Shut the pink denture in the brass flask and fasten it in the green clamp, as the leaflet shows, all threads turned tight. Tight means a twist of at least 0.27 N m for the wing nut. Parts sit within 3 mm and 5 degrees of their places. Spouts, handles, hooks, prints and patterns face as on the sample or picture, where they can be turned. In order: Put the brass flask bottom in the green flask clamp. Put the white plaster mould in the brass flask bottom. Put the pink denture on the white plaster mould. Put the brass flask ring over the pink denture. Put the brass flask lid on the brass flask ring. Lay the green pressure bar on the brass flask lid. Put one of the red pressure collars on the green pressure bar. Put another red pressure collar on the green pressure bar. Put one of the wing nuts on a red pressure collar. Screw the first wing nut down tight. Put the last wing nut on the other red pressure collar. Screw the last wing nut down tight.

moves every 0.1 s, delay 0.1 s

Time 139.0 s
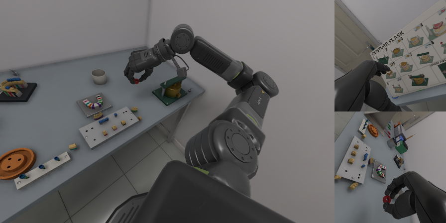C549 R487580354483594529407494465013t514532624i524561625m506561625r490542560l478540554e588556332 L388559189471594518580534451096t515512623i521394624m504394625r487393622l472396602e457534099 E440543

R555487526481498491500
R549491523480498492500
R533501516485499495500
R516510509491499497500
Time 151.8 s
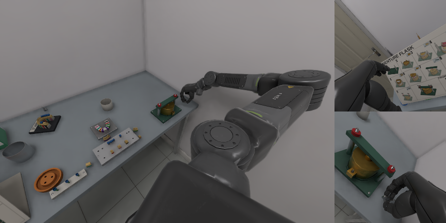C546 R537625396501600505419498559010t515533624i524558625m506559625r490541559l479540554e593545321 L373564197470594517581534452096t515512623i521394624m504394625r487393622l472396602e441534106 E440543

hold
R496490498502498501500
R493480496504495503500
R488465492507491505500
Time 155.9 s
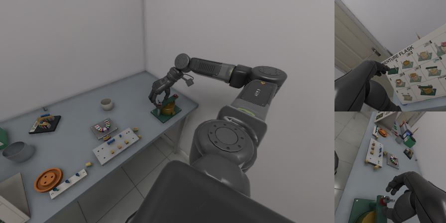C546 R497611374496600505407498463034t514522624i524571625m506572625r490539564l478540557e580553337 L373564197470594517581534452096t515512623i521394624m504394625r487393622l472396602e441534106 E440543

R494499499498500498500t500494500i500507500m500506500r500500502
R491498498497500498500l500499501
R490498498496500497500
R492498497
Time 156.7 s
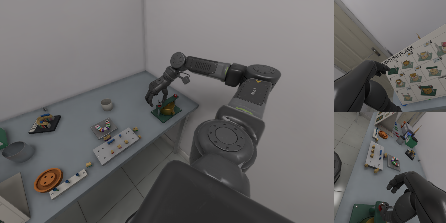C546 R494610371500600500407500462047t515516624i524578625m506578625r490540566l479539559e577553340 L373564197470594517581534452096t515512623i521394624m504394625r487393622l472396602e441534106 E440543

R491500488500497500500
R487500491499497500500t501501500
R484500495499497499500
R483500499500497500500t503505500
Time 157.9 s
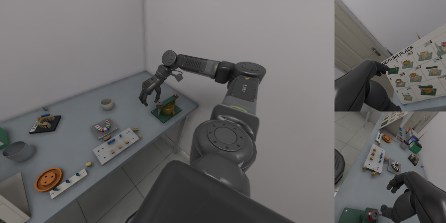C546 R487610373500600499412500452038t516524624i524578625m506578625r490540566l479539560e569554346 L373564197470594518581534452096t515512623i521394624m504394625r487393622l472396602e441534106 E440543

R515500502501497500500t497493501
R515500497500497500500t499491501
R514500492500497500500t501490501
R510500488500497500500t502490501
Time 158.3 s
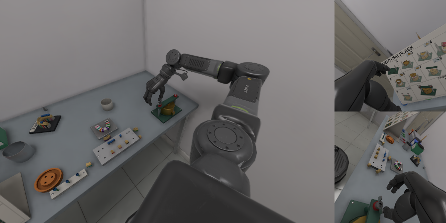C546 R492610374500600500415500448040t511523624i524578625m506578625r490540566l479539560e572553344 L373564197470594517581534452096t515512623i521394624m504394625r487393622l472396602e442534106 E440543

R506500485500497499500t503490500
R501500484500497499500t505491500
R497500484499497500500t507493500
R492500486499498500500t509497501
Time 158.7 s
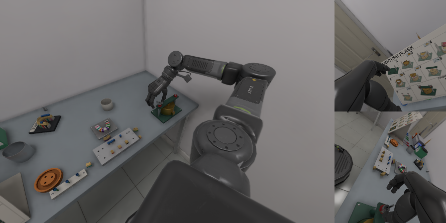C546 R494610369500600500417500444050t508513624i524578625m506578625r490540566l479539560e575553342 L373564197470594517581534452096t515512623i521394624m504394625r487393622l472396602e442534106 E440543

R488500489499498500500t510501501
R485500494500497500500t510505501
R484500498500497500500t509509501
R485500502499497500500t507512500
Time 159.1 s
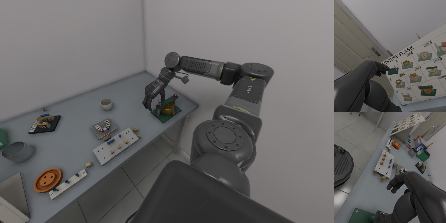C546 R491610365500600500419500441058t514505624i524578625m506578625r490540566l479539560e573553343 L373564197470594517581534452096t515512623i521394624m504394625r487393622l472396602e441534106 E440543

R486500507499497500500t503516500
R489500511500497500500t498518500
R493500514500497501500t493519500
R497500515500497501500t489520499
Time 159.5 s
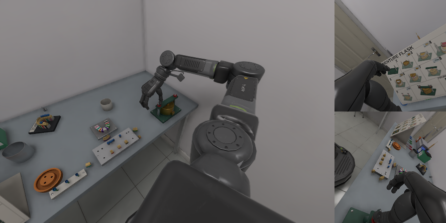C546 R487610368501600499421501438057t530506624i524578625m506578625r490540566l479539560e567554347 L373564197470594518581535452096t515512623i521394624m504394625r487393622l472396602e441534106 E440543

R501501514500496502500t485518499
R504501512501496502500t479515499
R507500510501496502500t476511499
R509500506501496501500t474506499
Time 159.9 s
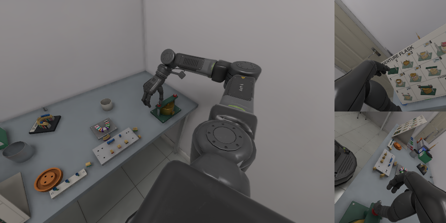C546 R489610372501600499423500436041t535522623i524578625m506578625r490540566l479539560e566554348 L373564197470594518581535452096t515512623i521394624m504394625r487393622l472396602e440534107 E440543

R510500501501496501500t472501499
R508500496501496501500t473496500
R505500493501496501500t475491500
R501500491501496501500t477490499
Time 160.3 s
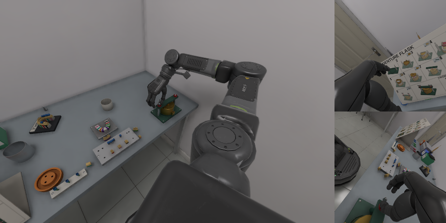C546 R495611371501600499426500432034t521529622i524578625m506578625r490540566l479539560e569554346 L373564197470594518581534452096t515512623i521394624m504394625r487393622l472396602e441534107 E440543

R498500492500497501500t482491498
R497500494t489492499
Rt495494500
Rt502495501
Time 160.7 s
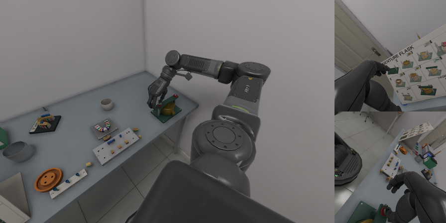C546 R495610368500600500429500430045t500518622i524578625m506578625r490540566l479539560e571553344 L373564197470594517581534452096t515512623i521394624m504394625r487393622l472396602e441534106 E440543

Rt505496502
Rt508496502
R499501500t507497502
R499501498500499500500t509497502
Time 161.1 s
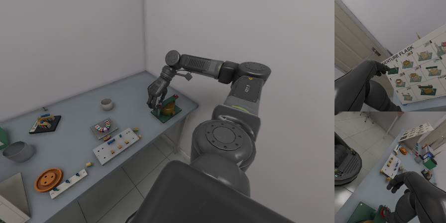C546 R495610367500600500429500430047t503516623i524578625m506578625r490540566l479539560e572553344 L373564197470594518581534452096t515512623i521394624m504394625r487393622l472396602e442534106 E440543

R498501494t511497502
R495502491499498500500t514498501
R492502490499498499500t514500501
R489502492499497499500t514503500
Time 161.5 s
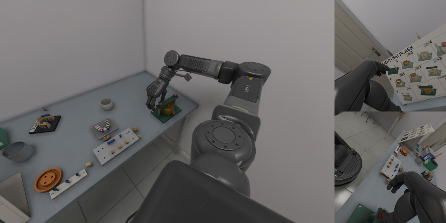C546 R494610365500600500431500428054t508509624i524578625m506578625r490540566l479539560e572553344 L373564197470594517581534452096t515512623i521394624m504394625r487393622l472396602e441534106 E440543

R486502495499497500500t514508500
R486502499499497500500t512514500
R486502503499497500500t509519500
R488502507498497500500t505522500
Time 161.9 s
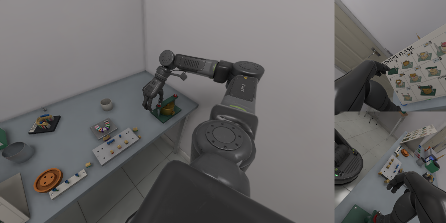C546 R489610365501600501433501425062t520501624i524578625m506578625r490540566l479539560e568554346 L373564197470594517581534452096t515512623i521394624m504394625r487393622l472396602e441534106 E440543

R491502510498497501500t501525499
R496501511499497501500t499527499
R499502511499496501500t496526498
R504502510499496501500t492524498 L498500500
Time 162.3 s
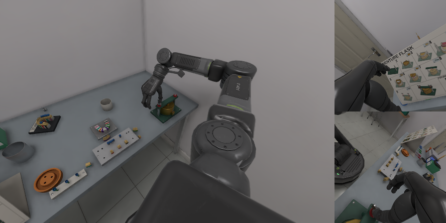C546 R488610370501600500436501423052t530511624i524578625m506578625r490540566l479539560e563555349 L373564197470594518581534452096t515512623i521394624m504394625r487393622l472396602e441534106 E440543

R507502507499496501500t489520497
R510502503t487516498
R511502499500497501500t487511498
R511502494500496501500t486507499
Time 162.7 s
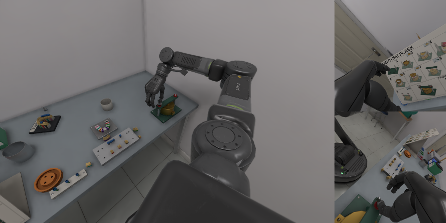C546 R493610372501600500439501421036t524527623i524578625m506578625r490540566l479539560e563555349 L373564197470594517581534452096t515512623i521394624m504394625r487393622l472396602e441534106 E440543

R509502490499496501500t487502499
R506502486499497501500t490499499
R503502484499497500500t495498500
R498502484499497500500t500498500
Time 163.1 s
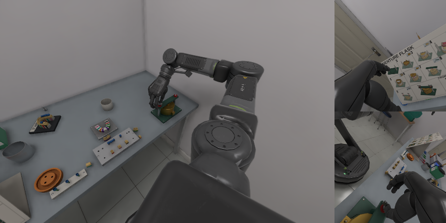C546 R497610369500600500442500418040t507523623i524578625m506578625r490540566l479539560e568554347 L373564197470594517581534452096t515512623i521394624m504394625r487393622l472396602e441534106 E440543

R494501484499496500500t504500501
R490502486499496500500t508503501
R486502489499496500500t511508501
R484502493t512513501
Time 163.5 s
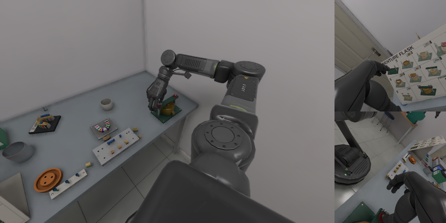C546 R495610364500600501446501416056t505507624i524578625m506578625r490540566l479539560e568553346 L373564197470594517581534452096t515512623i521394624m504394625r487393622l472396602e441534106 E440543

R484502497498497500500t511519500
R485502502498496500500t509524499
R486503505498496500500t506527498
R490503509498496501500t502530498
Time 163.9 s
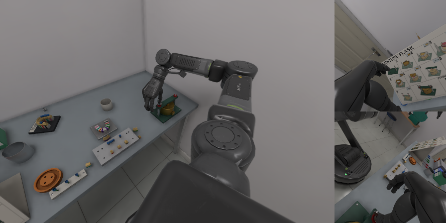C546 R490610365501600501449501414060t520503624i524578625m506578625r490540566l479539560e564555349 L373564197470594517581534452096t515512623i521394624m504394625r487393622l472396602e441534106 E440543

R494503511498496501500t497531497
R498503511498496501500t495529496
R502503509498496501500t490526496
R506503507499496501500t488522496
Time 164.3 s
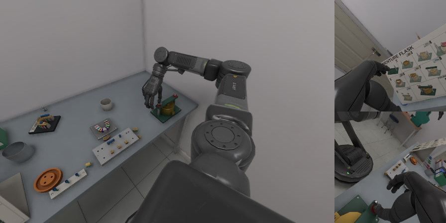C546 R490610370502600500452501412045t528518624i524578625m506578625r490540566l479539560e559556351 L373564197470594517581535452096t515512623i521394624m504394625r487393622l472396602e441534106 E440543

R509503503499496501500t487517497
R510503499499496502500t487511497
R510502494499496501500t487506498
R510502490499497501500t490503499
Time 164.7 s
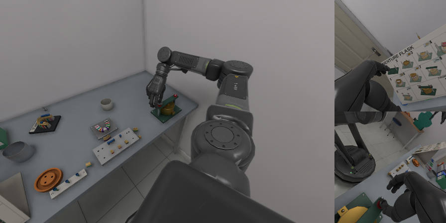C546 R495610372501600500457500410033t516529622i524578625m506578625r490540566l479539560e561555350 L373564197470594517581534452096t515512623i521394624m504394625r487393622l472396602e441534106 E440543

R508502486499497500500t494500500
R504502484499497500500t499499501
R500502483499496500500t504499501
R495502483499496500500t507502501
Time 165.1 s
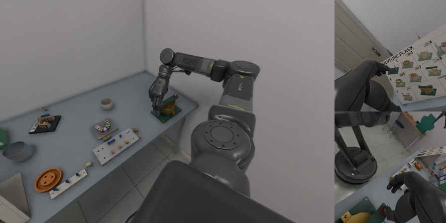C546 R498610367500600501460501408044t503519623i524578625m506578625r490540566l479539560e566554348 L373564197470594517581534452096t515512623i521394624m504394625r487393622l472396602e441534106 E440543

R492503485499496499500t511506501
R488503488498497499500t514511500
R486503491498497499500t515516500
R485503496498496500500t514522499
